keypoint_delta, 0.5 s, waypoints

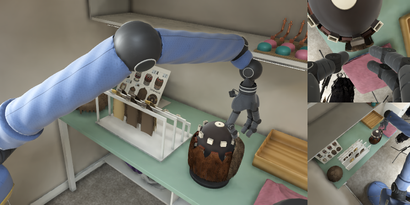R 377 544 794, 8 100 -3, 92 -6 38, 34, tips 0 -29 176, 15 28 179, -15 27 178. Base. Camera 850, 2 47 88, 100 -5 0

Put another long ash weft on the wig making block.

R501496499496500499504499502t500501500i500500500m500500500 B500500500
